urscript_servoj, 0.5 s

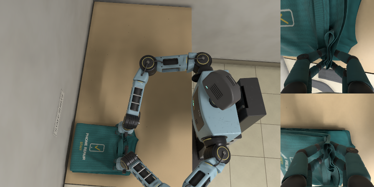R joints 86 9 -98 83 -106 80 84, 504 24 84, 22 -2 -97, -97 13 -23, 3, tips 18 -10 128, 19 9 129, -19 11 130, -19 -8 128. L joints 108 47 -125 103 -94 57 -132, 523 217 84, 23 -3 -97, -96 14 -24, 1, tips 18 11 129, 19 -6 127, -19 -9 128, -19 8 129. Torso joints 682. Base. Camera 453 444 1651, -4 -38 -92, -100 6 1
servoj([1.5005, 0.1639, -1.7021, 1.4556, -1.8550, 1.3876, 1.4673]) # right
rq_move(248) # right
set_thumb([0.018, -0.010, 0.128]) # right
set_index([0.019, 0.009, 0.129]) # right
set_middle([-0.019, 0.011, 0.130]) # right
set_ring([-0.019, -0.008, 0.128]) # right
servoj([1.8824, 0.8277, -2.1769, 1.8034, -1.6382, 0.9980, -2.3030]) # left
rq_move(253) # left
set_thumb([0.018, 0.011, 0.129]) # left
set_index([0.019, -0.006, 0.127]) # left
set_middle([-0.019, -0.009, 0.128]) # left
set_ring([-0.019, 0.008, 0.129]) # left
set_torso([0.682])
set_base([0.000, 0.000, 0.0000])

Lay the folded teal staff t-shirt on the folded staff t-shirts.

servoj([1.4914, 0.1622, -1.6992, 1.4493, -1.8383, 1.3910, 1.4603]) # right
rq_move(255) # right
set_thumb([0.019, 0.008, 0.118]) # right
set_index([0.019, -0.021, 0.109]) # right
set_middle([-0.019, -0.021, 0.108]) # right
set_ring([-0.019, 0.020, 0.109]) # right
servoj([1.8743, 0.8238, -2.1755, 1.7957, -1.6146, 1.0121, -2.3185]) # left
rq_move(255) # left
set_thumb([0.019, -0.009, 0.118]) # left
set_index([0.019, 0.021, 0.109]) # left
set_middle([-0.019, 0.020, 0.109]) # left
set_ring([-0.019, -0.021, 0.108]) # left
set_base([0.000, 0.000, 0.0003])
